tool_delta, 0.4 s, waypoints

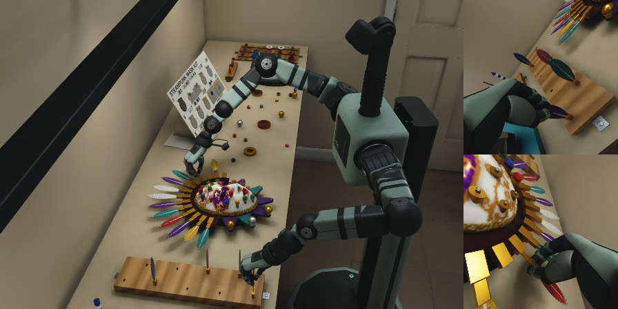R -155 1189 1507, 0 100 1, -81 1 -59, 4, tips 14 28 105, 19 46 105, 8 45 105, -8 37 47. L 45 1127 948, -1 100 0, 99 1 -17, 0, tips 13 -33 104, 18 -44 105, 4 -43 105, -10 -39 102. Base. Camera 1249, -1 59 81, 100 1 0

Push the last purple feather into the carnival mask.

R511501500500500500496t500516494i499496498m497490495r500500500 L500500500500500500500t501490496i499506498m500504498r500499500 B500500500
